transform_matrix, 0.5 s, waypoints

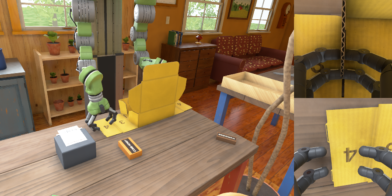R 439 -270 15, 0 19 -98, -1 98 19, 47, tips 19 -31 131, 18 31 131, -18 32 130, -18 -32 130. L 445 116 6, 34 0 -94, 1 -100 0, 0, tips 19 6 128, 18 -9 128, -18 -5 129, -18 5 129. Base. Camera 1185 -612 538, -71 57 -41, 60 80 7
right matrix: -1.000 -0.005 0.003 0.439 -0.005 0.982 0.190 -0.270 -0.004 0.190 -0.982 0.015; gripper: 0.047; thumb: 0.019 -0.031 0.131; index: 0.018 0.031 0.131; middle: -0.018 0.032 0.130; ring: -0.018 -0.032 0.130
left matrix: 0.940 0.009 0.340 0.445 0.010 -1.000 -0.001 0.116 0.340 0.004 -0.940 0.006; gripper: 0.000; thumb: 0.019 0.006 0.128; index: 0.018 -0.009 0.128; middle: -0.018 -0.005 0.129; ring: -0.018 0.005 0.129
base: 0.000 0.000 0.000

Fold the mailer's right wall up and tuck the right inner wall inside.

right matrix: -0.995 0.068 0.067 0.444 0.080 0.979 0.188 -0.267 -0.052 0.193 -0.980 0.003; index: 0.018 0.033 0.131; ring: -0.018 -0.032 0.131
left matrix: 0.949 0.006 0.315 0.440 0.007 -1.000 0.000 0.117 0.315 0.002 -0.949 -0.018; thumb: 0.019 -0.009 0.118; index: 0.018 0.018 0.111; middle: -0.018 0.018 0.111; ring: -0.018 -0.018 0.110
base: 0.000 0.000 -0.001
